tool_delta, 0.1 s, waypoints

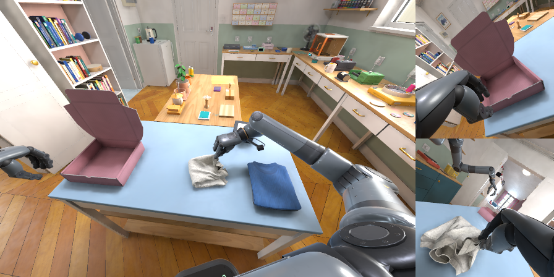R 44 500 421, -45 89 -10, -86 -46 -20, 0, tips 13 40 124, 24 52 125, 6 45 63, -14 43 56. L -543 384 260, 1 99 10, 6 10 -99, 21, tips 17 -28 124, 25 -65 124, 6 -65 125, -14 -66 121. Base. Head -14 43. Camera 578, 0 68 73, 100 0 0

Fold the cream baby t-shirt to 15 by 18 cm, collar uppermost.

R498486502490501499500t505518494i498483492m500500500r500500500 L500499501500500500501t500501499i500500500m500500500r501500500 E501500
